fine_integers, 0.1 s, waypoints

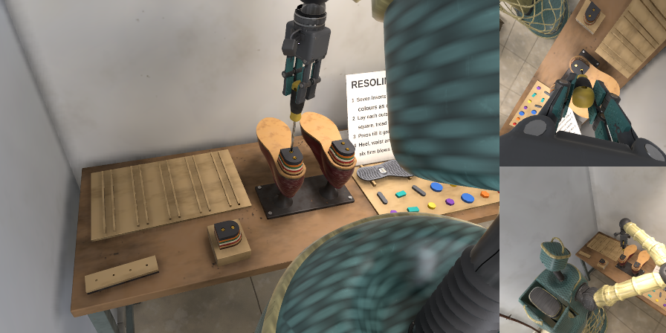R 619 -213 395, 1 0 -100, 97 23 1, 31. Base. Camera 2 204 822, 66 -32 -67, -41 -91 3
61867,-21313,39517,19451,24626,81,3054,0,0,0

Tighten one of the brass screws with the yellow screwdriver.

61810,-21346,39201,19401,24676,-59,14,32,11,-1
